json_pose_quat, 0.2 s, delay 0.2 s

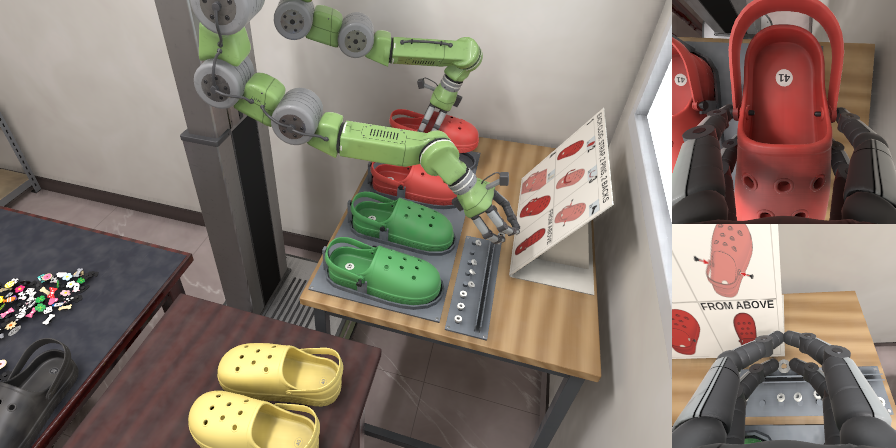R 672 -134 140, 72 2 -70, 1 -100 -2, 0, tips 18 -7 146, 18 7 146, -18 13 146, -18 -14 146. L 396 317 108, -33 -1 -95, -2 100 -1, 110, tips 18 64 149, 18 -62 150, -18 -53 152, -18 53 152. Base. Camera 615 -1040 898, -28 70 -66, 94 35 -3
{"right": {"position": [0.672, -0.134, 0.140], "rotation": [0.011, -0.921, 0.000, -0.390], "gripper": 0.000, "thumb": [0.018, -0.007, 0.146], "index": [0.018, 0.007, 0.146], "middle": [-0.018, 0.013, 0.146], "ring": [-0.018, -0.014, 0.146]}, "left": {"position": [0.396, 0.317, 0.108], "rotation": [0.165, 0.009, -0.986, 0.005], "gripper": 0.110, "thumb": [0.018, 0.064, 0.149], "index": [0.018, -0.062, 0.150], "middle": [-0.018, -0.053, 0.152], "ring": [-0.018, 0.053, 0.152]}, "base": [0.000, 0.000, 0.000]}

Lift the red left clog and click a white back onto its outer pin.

{"right": {"position": [0.673, -0.135, 0.140], "thumb": [0.018, -0.004, 0.145], "index": [0.018, 0.004, 0.144], "middle": [-0.018, 0.008, 0.145], "ring": [-0.018, -0.009, 0.144]}, "left": {"position": [0.450, 0.270, 0.156], "rotation": [0.102, 0.062, -0.987, 0.104], "gripper": 0.095, "thumb": [0.018, 0.010, 0.146], "index": [0.018, 0.017, 0.130], "middle": [-0.018, 0.017, 0.131], "ring": [-0.018, -0.017, 0.131]}}
